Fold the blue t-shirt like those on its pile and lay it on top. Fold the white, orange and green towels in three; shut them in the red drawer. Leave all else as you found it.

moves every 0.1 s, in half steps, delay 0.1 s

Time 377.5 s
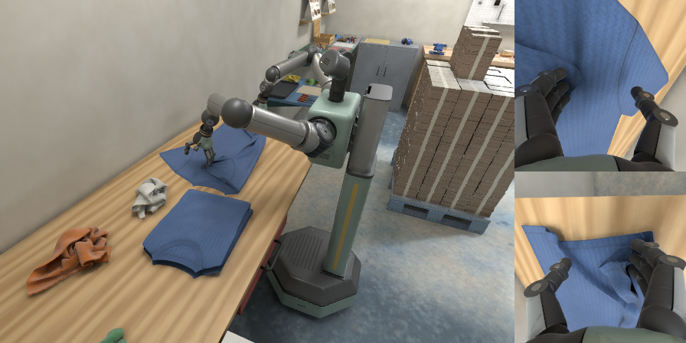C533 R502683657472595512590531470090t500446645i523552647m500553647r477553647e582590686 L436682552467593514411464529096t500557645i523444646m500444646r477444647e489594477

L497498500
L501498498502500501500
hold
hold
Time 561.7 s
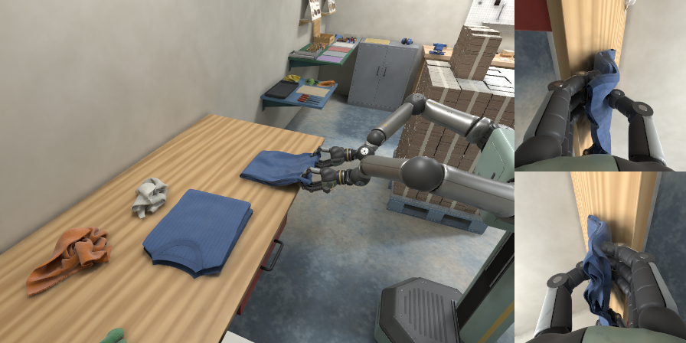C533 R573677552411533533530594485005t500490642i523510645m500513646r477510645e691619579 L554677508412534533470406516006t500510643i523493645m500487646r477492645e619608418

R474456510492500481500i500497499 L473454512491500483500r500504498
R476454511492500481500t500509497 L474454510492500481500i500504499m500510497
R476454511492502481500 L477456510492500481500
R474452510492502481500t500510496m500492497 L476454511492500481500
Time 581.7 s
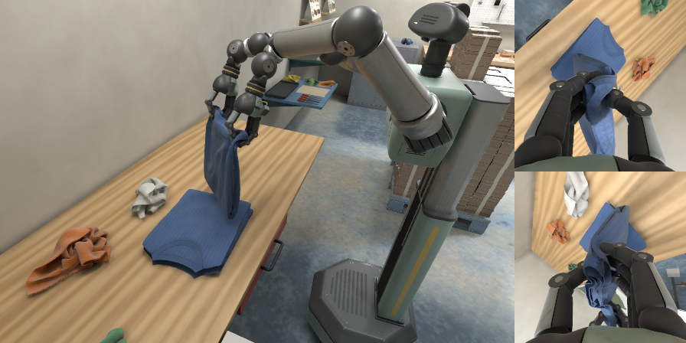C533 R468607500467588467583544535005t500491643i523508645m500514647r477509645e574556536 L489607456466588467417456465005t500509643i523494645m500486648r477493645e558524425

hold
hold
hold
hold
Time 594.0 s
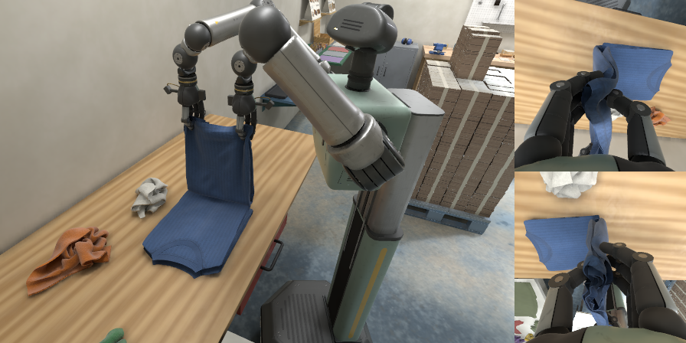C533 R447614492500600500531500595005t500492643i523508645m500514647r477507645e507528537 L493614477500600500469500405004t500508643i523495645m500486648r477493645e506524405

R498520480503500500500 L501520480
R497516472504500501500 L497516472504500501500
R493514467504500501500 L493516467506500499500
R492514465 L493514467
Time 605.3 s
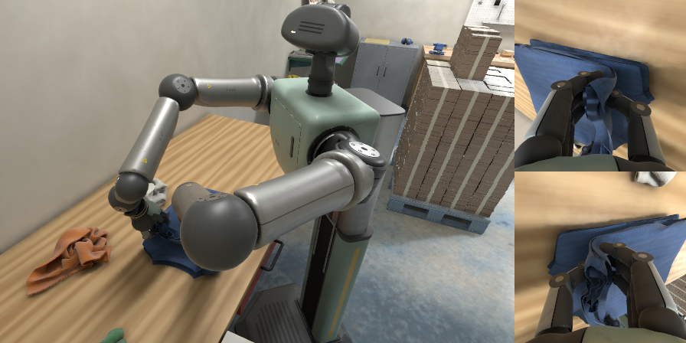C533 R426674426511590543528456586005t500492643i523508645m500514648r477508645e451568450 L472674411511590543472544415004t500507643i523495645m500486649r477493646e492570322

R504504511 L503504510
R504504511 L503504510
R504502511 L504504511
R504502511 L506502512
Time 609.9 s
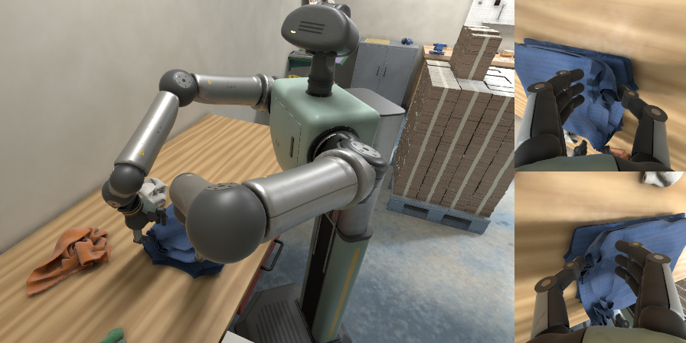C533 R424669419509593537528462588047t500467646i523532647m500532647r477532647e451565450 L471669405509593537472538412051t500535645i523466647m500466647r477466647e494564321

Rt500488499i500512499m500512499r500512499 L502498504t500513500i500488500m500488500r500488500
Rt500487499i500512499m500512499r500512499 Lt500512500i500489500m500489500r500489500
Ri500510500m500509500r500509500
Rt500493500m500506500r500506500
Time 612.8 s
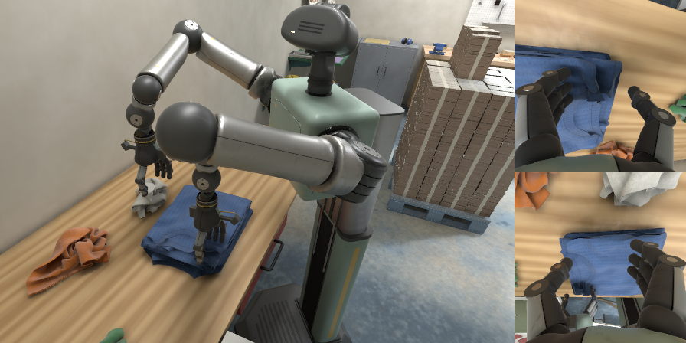C533 R422643446500600500530500595086t500447645i523552647m500551646r477551647e449544511 L469672405497599487470486405086t500553645i523449647m500449647r477449647e476553359

hold
L499498494
L497500485
L496500479
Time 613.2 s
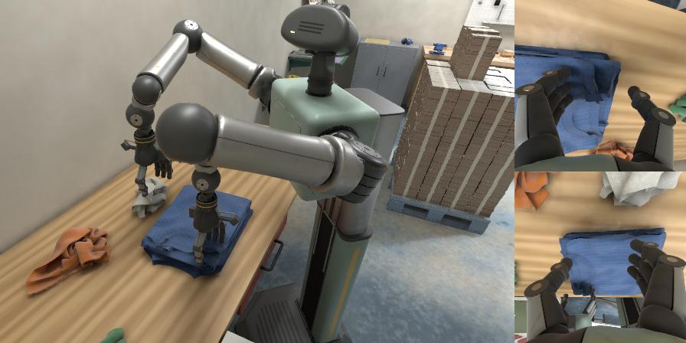C533 R422643447500600500530500595086t500447645i523552647m500551646r477551647e449543511 L468671405497599486470486405086t500553645i523449647m500449647r477449647e477553358

L498500480
L498500480
L497500482
L497500482
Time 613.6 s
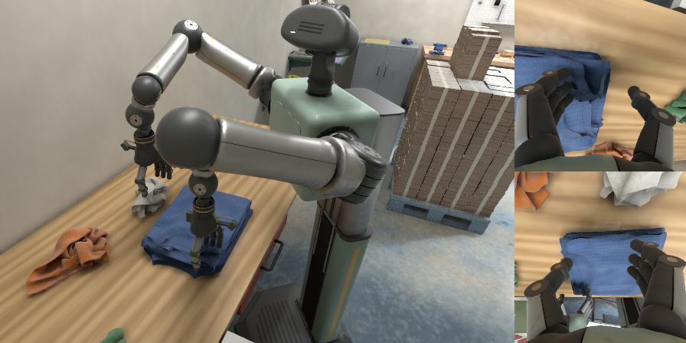C533 R422643446500600500530500595086t500447645i523552647m500551646r477551647e449543511 L467672400497599487470486405086t500553645i523449647m500449647r477449647e478553355

L497498482
R503498500 L497498482e506494489
L497498482
L497500482
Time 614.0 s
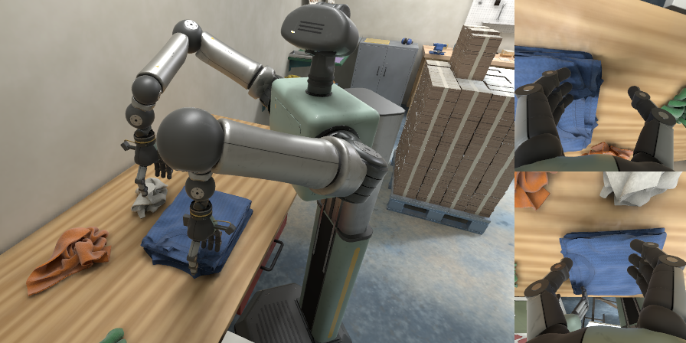C533 R422643446500600500530500595086t500447645i523552647m500551646r477551647e449543511 L466672396497599487470486405086t500553645i523449647m500449647r477449647e479553352

L497500482
L497498482
L497498482
L497498482
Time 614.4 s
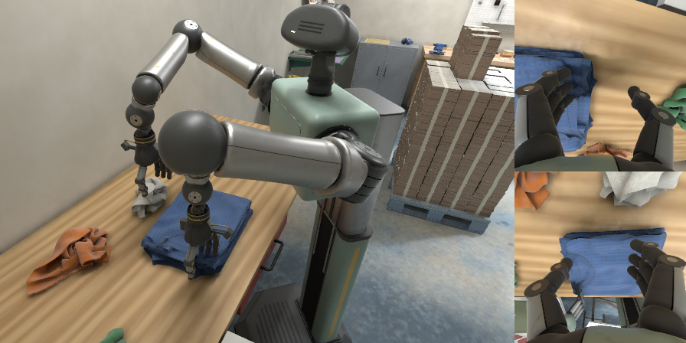C533 R422643446500600500530500595086t500447645i523552647m500551646r477551647e449543511 L465672392497599487470486405087t500553645i523449647m500449647r477449647e480552348

L497498482
L497498482
L495498483
L495498483
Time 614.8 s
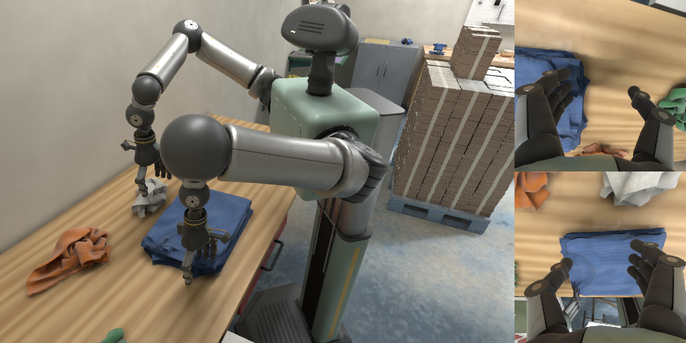C533 R422643446500600500530500595086t500447645i523552647m500551646r477551647e449543511 L463672388497599487470486405087t500553645i523449647m500449647r477449647e482552345

L498496483
L498492483
L498490486
L499494492
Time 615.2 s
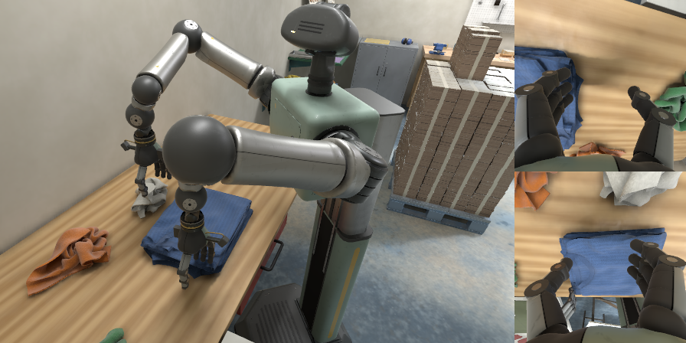C533 R422643446500600500530500595086t500447645i523552647m500551646r477551647e449543511 L462671385497599487470486405087t500553645i523449647m500449647r477449647e484552342

hold
hold
hold
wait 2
L504498498
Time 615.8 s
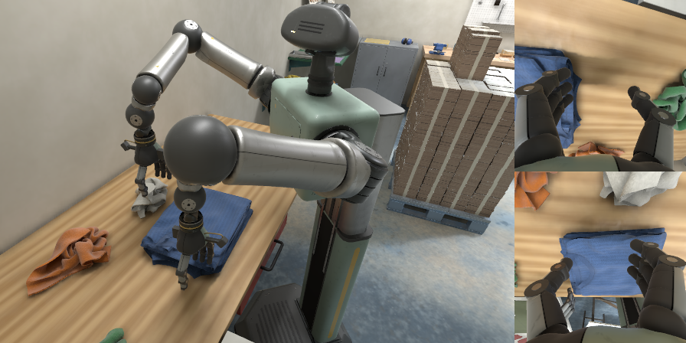C533 R422643446500600500530500595086t500447645i523552647m500551646r477551647e449543511 L462670384497599487470486405087t500553645i523449647m500449647r477449647e485551341

hold
hold
hold
L494466488
L489434476t500499500i500501500m500501500r500501500e537454476
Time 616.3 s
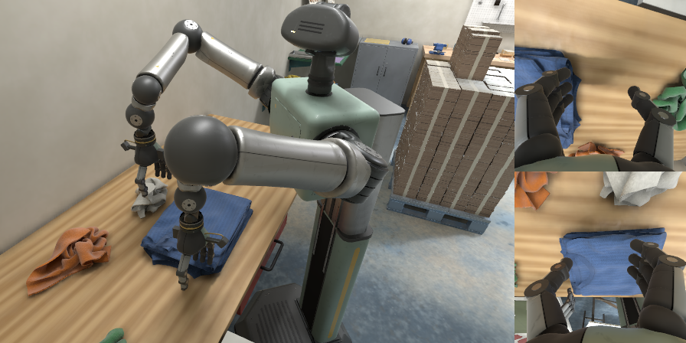C533 R422643446500600500530500595086t500447645i523552647m500551646r477551647e449543511 L462670384497599487470486406087t500553645i523449647m500449647r477449647e485551341

L485424468502500504500t500496500e548448472
L482428465504498508500t500492500i500503500m500503500r500503500
L472432468507496511500t500497500r500502500
L461434472510494513500t500498500i500505500m500505500r500504500
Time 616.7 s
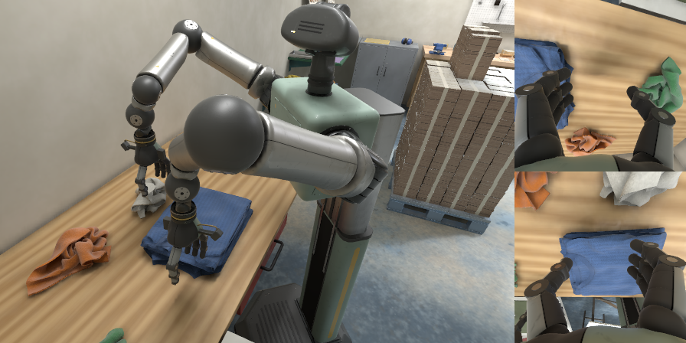C533 R422643446500600500530500595086t500447645i523552647m500551646r477551647e449543511 L458655377494599488471487405083t500550645i523450647m500450647r477450647e495541334

L453438475510494516500t500499500i500505500m500505500r500504500
L446442478509494515500i500505500m500505500r500505500
L442448479509494515500t500498500i500505500m500505500r500505500e524490486
L444456483507494513500t500498500i500504500m500504500r500505500
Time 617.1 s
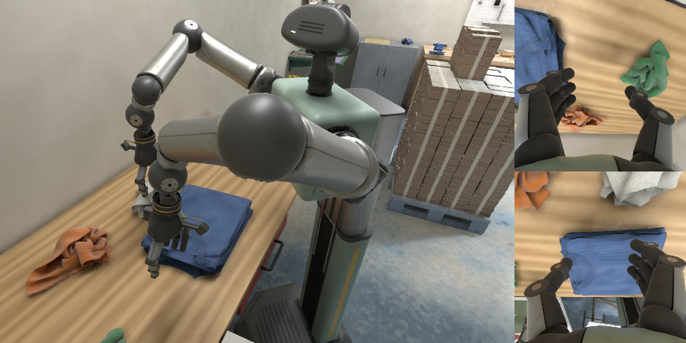C533 R422643446500600500530500595086t500447645i523552647m500551646r477551647e449543511 L448641371484599495477491403075t500548645i523455647m500455647r477454647e505538326

L466472491504496508500t500497500
hold
L502498501t500497500
Lt500500499
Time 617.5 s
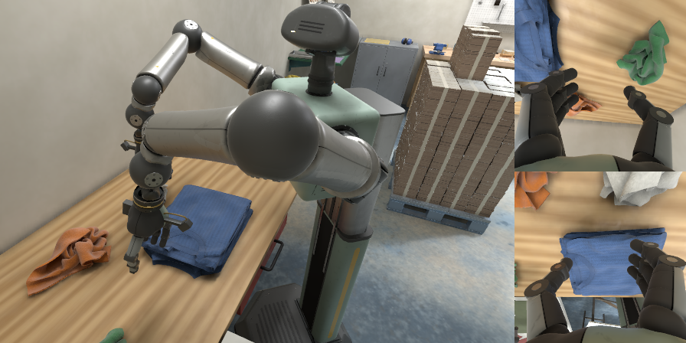C533 R422643446500600500530500595086t500447645i523552647m500551646r477551647e449543511 L440635369478597498480494402069t500545645i523458647m500458647r477458647e508536325

L502500497500502500500t500496500i500503500m500503500r500503500
L503506480497514498500t500498500i500501500m500501500r500501500e500518487
L504514460492528494500t500498500i500501500m500501500r500501500e502528478
L504516450489532494500t500493499i500504499m500504499r500504499e503524480
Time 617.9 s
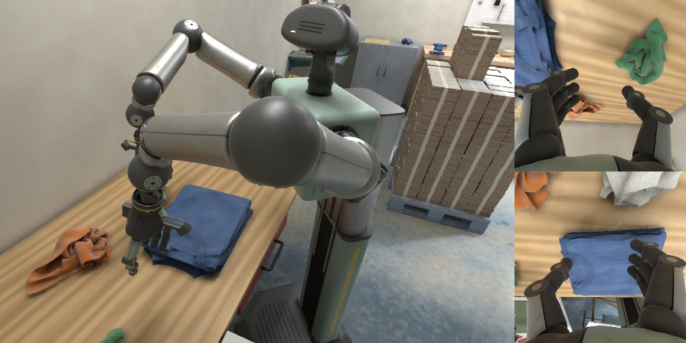C533 R422643446500600500530500595086t500447645i523552647m500551646r477551647e449543511 L440636366479598498472492404066t500543645i523460647m500460647r477460647e508538323

L504516450489532494500t500500499i500501500m500501500r500500499e502522481
L505518453489532494500t500496500i500503500m500503500r500503500e501528480
L505520455489532494500t500500501i500500501m500499500r500500501e499530482
L505520458491532493500t500499500e497522488
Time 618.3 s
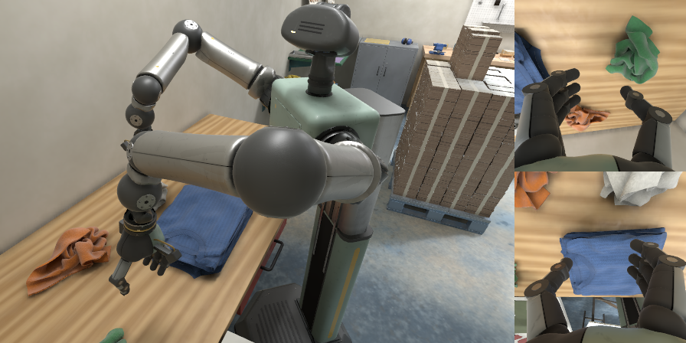C533 R422643446500600500530500595086t500447645i523552647m500551646r477551647e449543511 L440640356483598495452487413061t500541645i523462646m500462647r477461646e509544319

L504520457489532494500m500500501e499512492
L505522458489534494500m500501500
L507522459489534494500m500501500
L507522459492534494500i500501499r500501499e500520490
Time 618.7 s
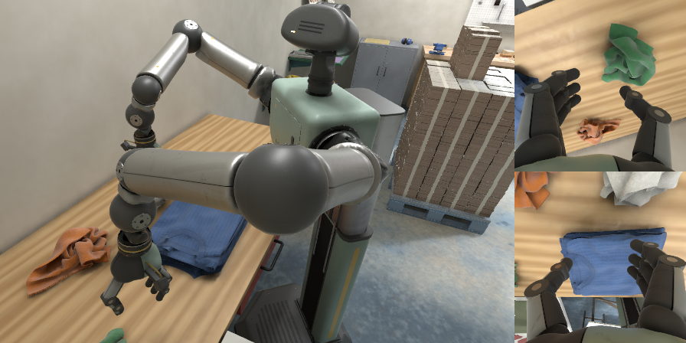C533 R422643446500600500530500595086t500447645i523552647m500551646r477551647e449543511 L441646345486599491429484432060t500540645i523462647m500462647r477462647e510547316

L507522462495532493500t500499500m500501500e501528486
L507526462496532492500r500501500e500526487
L507526462496534492500i500501500e499524489
L507528462496534492500t500497500i500502500m500502500r500502500e499524489
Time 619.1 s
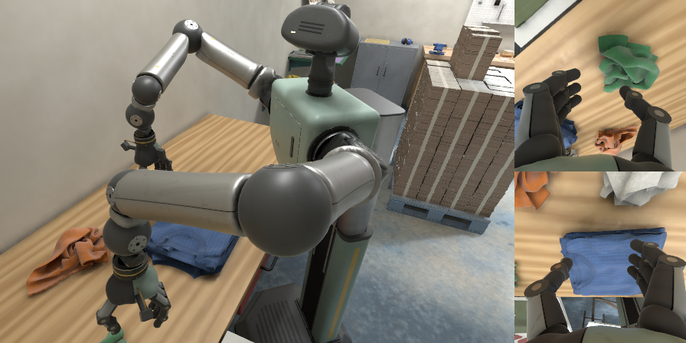C533 R422643446500600500530500595086t500447645i523552647m500551646r477551647e449543511 L442652336490599491413487453059t500539645i523463646m500463647r477463647e511552313

L507528465498534493500t500499500i500501500m500501500r500501500e497526490
L508530468498534493500t500497500i500501500m500502500r500502500e495524493
L506532467496534492500t500499500m500501500r500501500e494524495
L508532468496534492500e493524497
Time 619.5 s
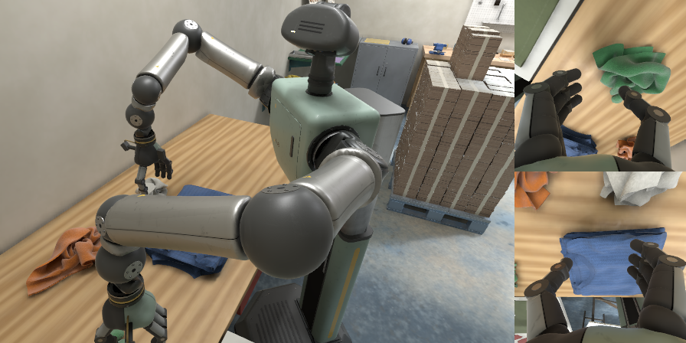C533 R422643446500600500530500595086t500447645i523552647m500551646r477551647e449543511 L444659328494599491403492477056t500537645i523464646m500464647r477464647e512557310

L508530471498530493500e493524497
L505518484498518496500e494516498
hold
L502496501500502500500
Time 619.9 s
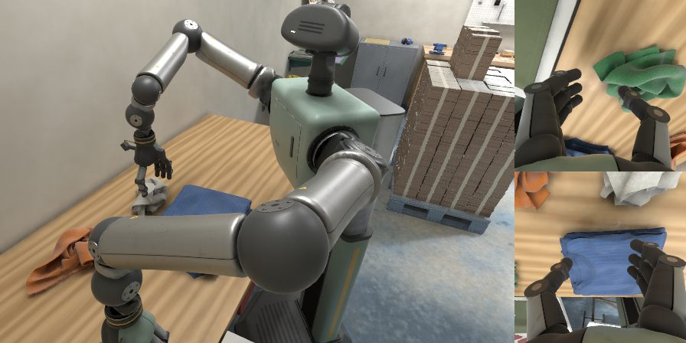C533 R422643446500600500530500595086t500447645i523552647m500551646r477551647e449543511 L445664322497599490400496495055t500537645i523464646m500464647r477464647e511561309

hold
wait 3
L502498504
hold
hold
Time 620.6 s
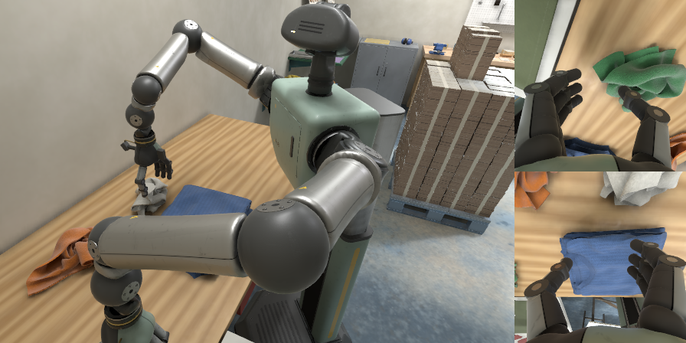C533 R422643446500600500530500595086t500447645i523552647m500551646r477551647e449543511 L445664322497599490400496495055t500537645i523464646m500464647r477464647e511561309

hold
L510516497501504498500t500498500m500501500r500501500
L519534492504510495500t500495500i500503500m500503500r500503500e503530490
L520544491507512495500t500498500m500502500r500502500e503544487
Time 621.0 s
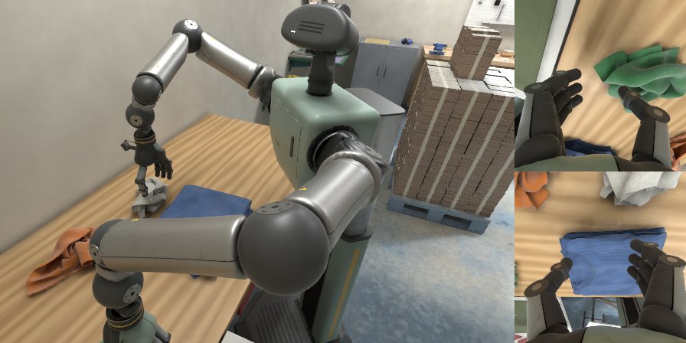C533 R422643446500600500530500595086t500447645i523552647m500551646r477551647e449543511 L446667322498600491400497498054t500537645i523464646m500465647r477465647e511562309

L518544494507512495500t500496500m500503500r500503500e500544490
L512544497507512495500t500499500i500501500r500501500
L508546499507512495500t500498500r500501500
L506546499505512494500t500493499i500504500m500504500r500504500
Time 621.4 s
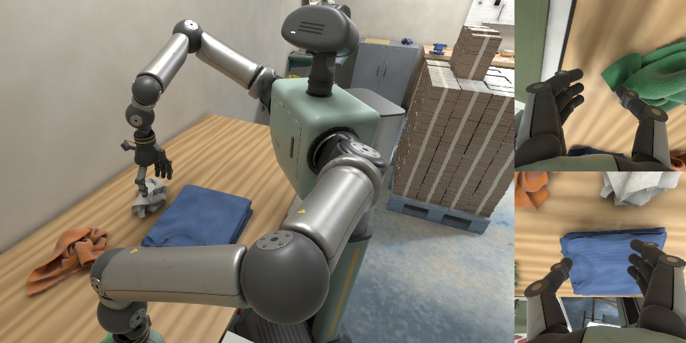C533 R422643446500600500530500595086t500447645i523552647m500551646r477551647e449543511 L449677320501600497400502507049t500534645i523466646m500467647r477467647e512570306

L502544501505512494500t500499500i500503500m500502500r500502500e478532508
L496544505504508498500t500495499i500503500m500503499r500503499e482538506
L492542507t500502500i500501500m500499500r500500499e484536508
Re499498494 L496524505m500499500r500499500
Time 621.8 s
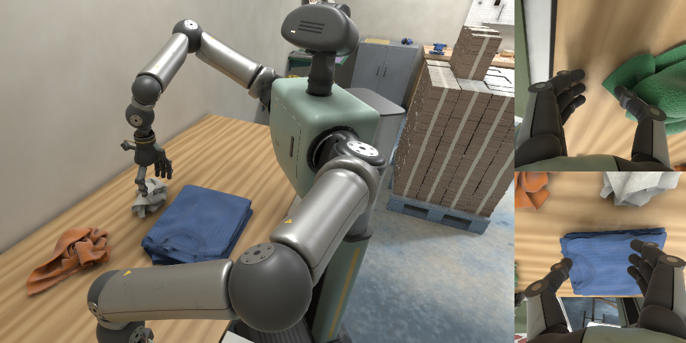C533 R422643446500600500530500595086t500447645i523552647m500551646r477551647e449543511 L449688320505600500401505514042t500530644i523469646m500470646r477470646e509577307

hold
Lt500506502r500499501
L502506501t500507502
L502506501500500497500t500504502i500502500m500502500r500502500
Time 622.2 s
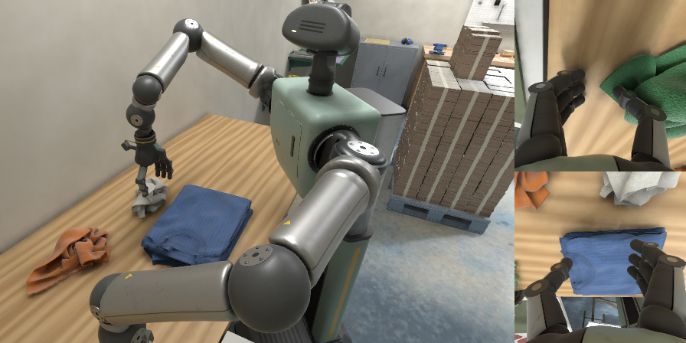C533 R422643446500600500530500595086t500447645i523552647m500551646r477551647e449543511 L448689321503600499401503514042t500528643i523469646m500469647r477468647e508579308

L499504502t500501502i500501500m500501500r500501500
L498502503t500497500i500503499m500503499r500503499
L498502503t500501502i500502500m500503500r500503500
L498502503t500501501i500501500m500501500r500502500
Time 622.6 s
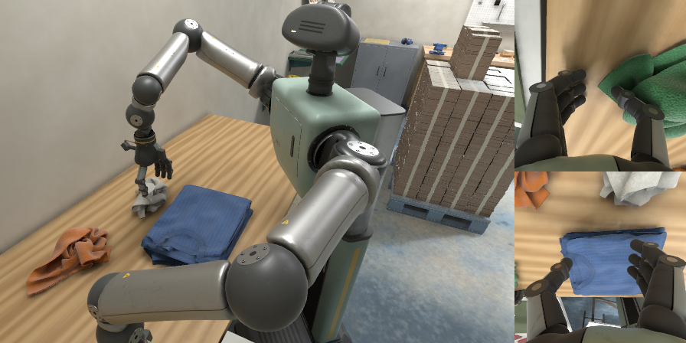C533 R422643446500600500530500595086t500447645i523552647m500551646r477551647e449543511 L447689321504600499401504514036t500525643i523471646m500471646r477470646e507579308

L499500502t500498500i500503500m500503500r500503500
L498502503500500497500t500501501i500502500m500502500
L498502503t500501502i500504500m500505500r500505500
L498500503t500500502i500504500r500505500
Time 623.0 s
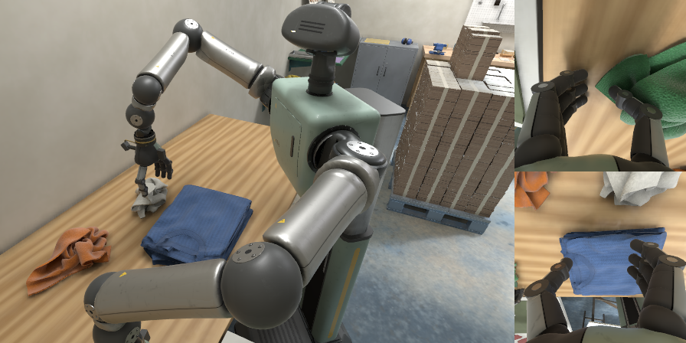C533 R422643446500600500530500595086t500447645i523552647m500551646r477551647e449543511 L446689321504600499401504514030t500521643i523473646m500473646r477473646e506579309

L498500503t500500502i500504500m500504500r500505500
L498502503t500499502i500504500m500504500r500505500
L498502503i500504500m500504500r500505500
L498502503t500499501i500504500m500504500r500505500
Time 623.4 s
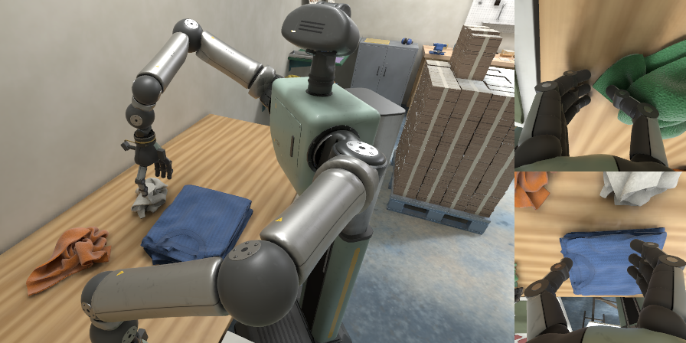C533 R422643446500600500530500595086t500447645i523552647m500551646r477551647e449543511 L445689321505600499401505514021t500517643i523478646m500478646r477479646e505579310

L498502503i500504500m500504500r500505500
L498502503t500499501i500504500m500504500r500505500
L498502503i500504500m500504500r500505500
L498500503t500499502i500504500m500504500r500505500
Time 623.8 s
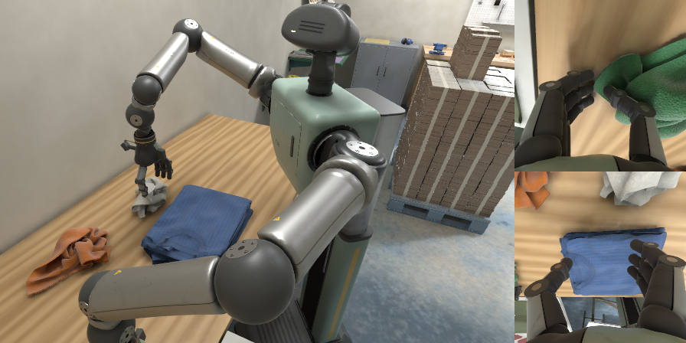C533 R422643446500600500530500595086t500447645i523552647m500551646r477551647e449543511 L444689321505600499401505514013t500513643i523483646m500483646r477485647e504579311

L499500502500500497500i500504500m500504500r500504500
L499500502t500499502i500504500m500505500r500505500
L499502502t500498501i500504500m500505500r500505500
Li500504500m500505500r500505500
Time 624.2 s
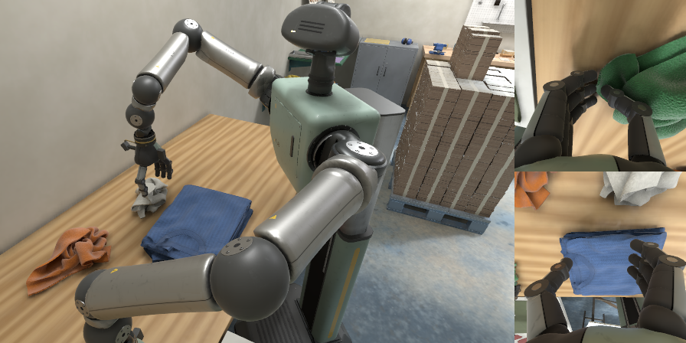C533 R422643446500600500530500595086t500447645i523552647m500551646r477551647e449543511 L443689321506600499401506514004t500509644i523487646m500487646r477490647e502579312

Lt500498501i500504500m500505500r500505500
Li500504500m500505500r500505500
Lt500498501i500504500m500506499r500505500
L504502501t500497501i500504500m500507499r500505500
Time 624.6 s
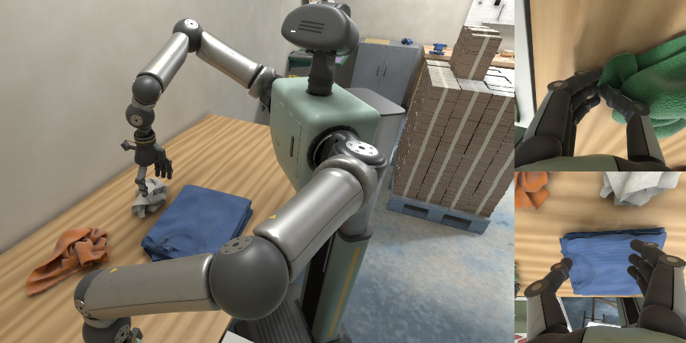C533 R422643446500600500530500595086t500447645i523552647m500551646r477551647e449543511 L443689321506600499401506514000t500508644i523491646m500490648r477495647e502579312

Lt500501501i500505500m500508499
Li500505500m500503498
Li500505500m500503498
Lt500499500i500500499m500506498
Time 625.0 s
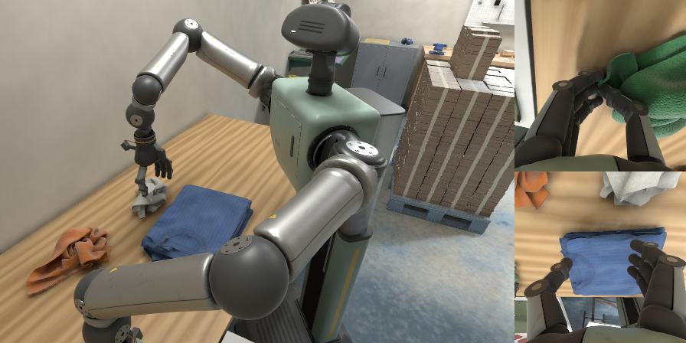C533 R422643446500600500530500595086t500447645i523552647m500551646r477551647e449543511 L443688321506600499401506514000t500508645i523496647m500490648r477499647e502579312

Lt500494498i500501499m500508498r500503499
Lt500490495i500503497m500511496r500506497
L504502501t500488494i500505498m500511495r500506497
L504496501t500493496i500501499m500508496r500500499
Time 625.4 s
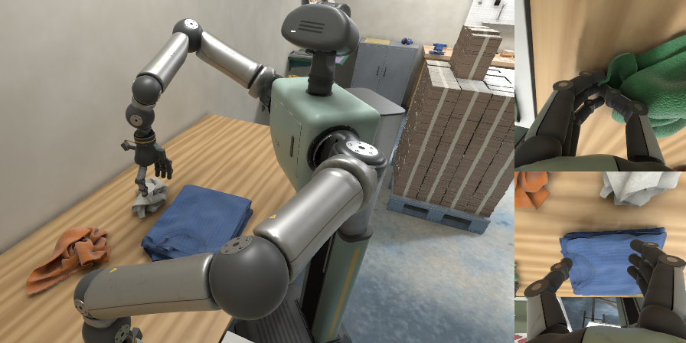C533 R422643446500600500530500595086t500447645i523552647m500551646r477551647e449543511 L442688321506600499401506514000t500506644i523497645m500491648r477503645e502579312

L506488499499500502500t500498500i500498501m500505498r500494501
L506482499t500506501i500492501m500500498r500486502
L503478500500496503500t500505502i500495502m500501499r500491502
L503480500502488501500t500507501i500493501m500498499r500491501
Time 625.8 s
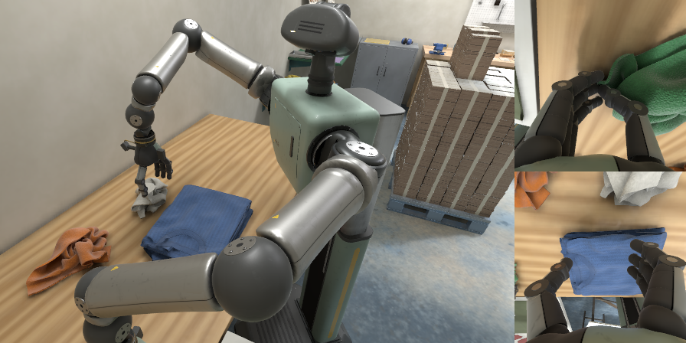C533 R422643446500600500530500595086t500447645i523552647m500551646r477551647e449543511 L443686321505600499401505514000t500507644i523494646m500491647r477496646e503578311

L504484498500480500500t500503501i500498501m500500499r500497501
L502484497500478500500t500505500i500495500m500496500r500494500
L501484498500478500500t500502500i500499500m500499500r500498500
L502486497500476500500t500505500i500496500m500496500r500495500
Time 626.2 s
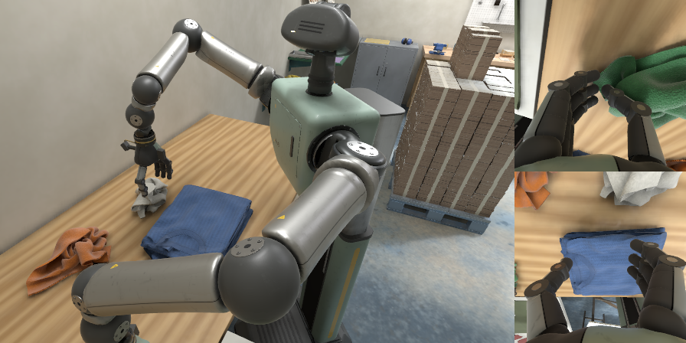C533 R422643446500600500530500595086t500447645i523552647m500551646r477551647e449543511 L443683320504600500400504499004t500512645i523490647m500490646r477490647e505577310

L504488495500476500500t500502500i500499500m500499500r500499500
L501488496500478500500t500505500i500495500m500495500r500496500
L501488496500478500500t500501500i500498500m500498500r500499500
L501490496500478500500t500504500i500495500m500495500r500495500
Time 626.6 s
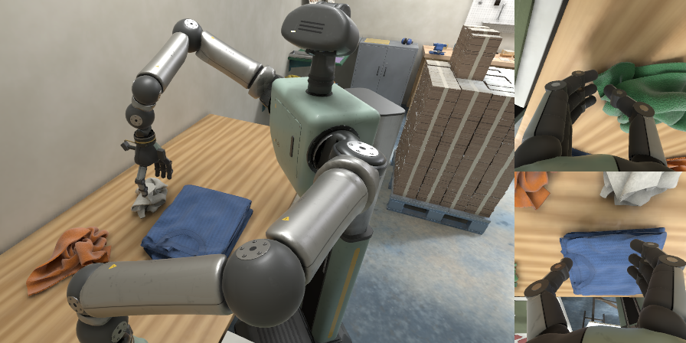C533 R422643446500600500530500595086t500447645i523552647m500551646r477551647e449543511 L443680319504600501402504482011t500515645i523487647m500487646r477487647e506577309

L501490498499478502500t500501500i500499500m500499500r500498500
L501492498497476500500t500505500i500496500m500496500r500495500
L500492497498476499500t500502500i500499500m500499500r500499500
L498492499500478500500t500505500i500496500m500496500r500496500
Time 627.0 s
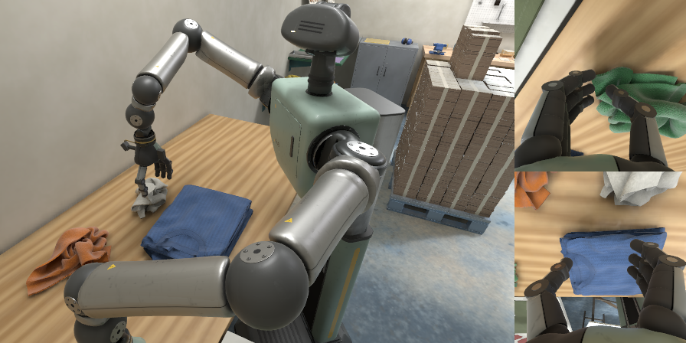C533 R422643446500600500530500595086t500447645i523552647m500551646r477551647e449543511 L443679318504600501407504464017t500518645i523483647m500483646r477483647e507577308

L498492499500478500500t500501500i500499500m500499500r500499500
L500494497500476500500t500504500i500495500m500495500r500496500
L500494497500476500500t500501500i500498500m500498500r500499500
L500496497500478500500t500505500i500495500m500495500r500495500
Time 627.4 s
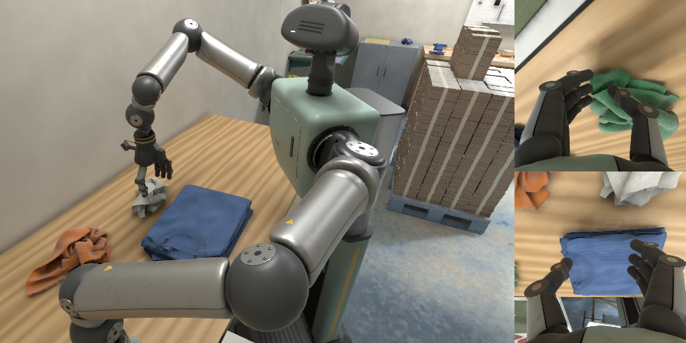C533 R422643446500600500530500595086t500447645i523552647m500551646r477551647e449543511 L442678317504600502414504449023t500521645i523480647m500480646r477480647e508578308

L498496499500480500500t500507500i500493500m500493500r500493500
L500496500500486500500t500510500i500491500m500491500r500490500
Lt500512500i500489500m500489500r500489500
Lt500512500i500488500m500489500r500488500
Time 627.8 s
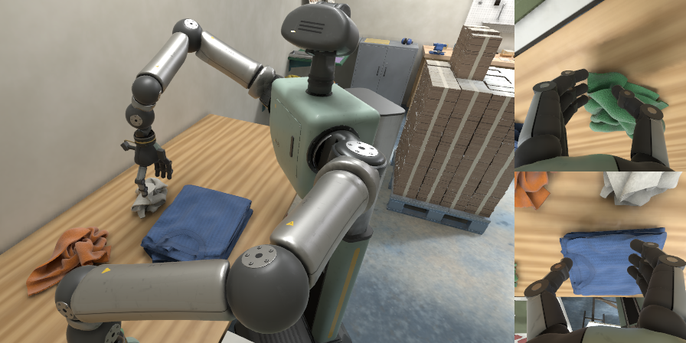C533 R422643446500600500530500595086t500447645i523552647m500551646r477551647e449543511 L442677317503600503421504438038t500528645i523473647m500473647r477473647e508578308

Lt500509500m500491500
Lt500506500
hold
L500498503t500499500i500501500m500501500r500501500
L497506500499498502500t500497500
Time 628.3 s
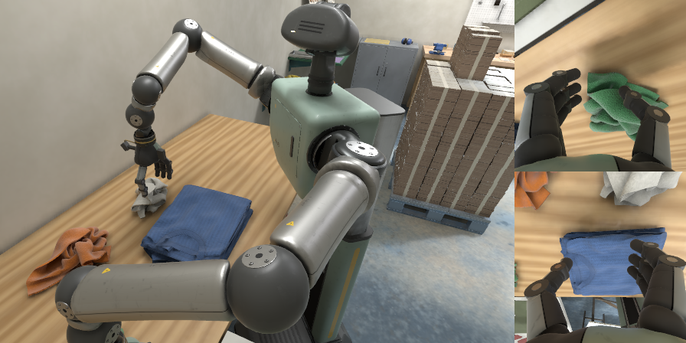C533 R422643446500600500530500595086t500447645i523552647m500551646r477551647e449543511 L442677317503600503421504438058t500538645i523463647m500463647r477463647e508578308

L491516498499494502500t500499500i500501500m500501500r500501500
L490520497499492502500t500497500i500503500m500503500r500503500
L491522498499492502500t500498500i500501500m500501500r500501500
L496524499499492502500t500494499i500503500m500503500r500503500
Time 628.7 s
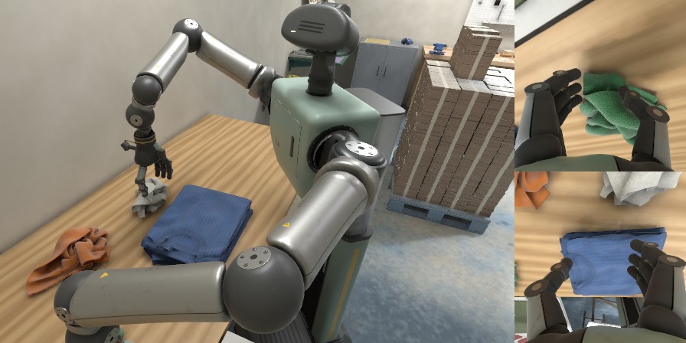C533 R422643446500600500530500595086t500447645i523552647m500551646r477551647e449543511 L440680316503600502424503435055t500537645i523464647m500464647r477464647e506580309

L499524502499494502500t500498500
L499524502499496502500t500497500i500505500m500505500r500505500
L500524503t500496499i500503499m500503499r500503499
L503516502t500490498i500505499m500505499r500505499
